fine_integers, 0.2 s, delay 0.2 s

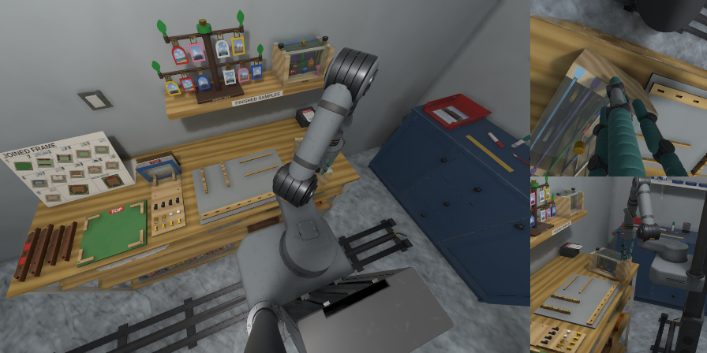R 381 -263 158, 0 0 -100, -88 47 0, 39. Camera 5 145 864, 51 -18 -84, -34 -94 0
38056,-26302,15823,16100,-26952,-38,3945

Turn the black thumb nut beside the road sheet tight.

38052,-26281,15827,26929,-16332,2,3948
